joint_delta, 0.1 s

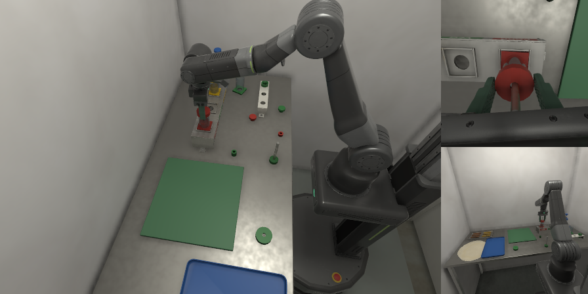R joints 6 42 67 0 71 167, 628 -127 160, 0 0 -100, -11 99 0, 54. Torso joints 466. Base. Camera 433 556 824, 12 -61 -78, -99 -17 -2

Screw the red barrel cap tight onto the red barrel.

R500500500500500507516 B500500500
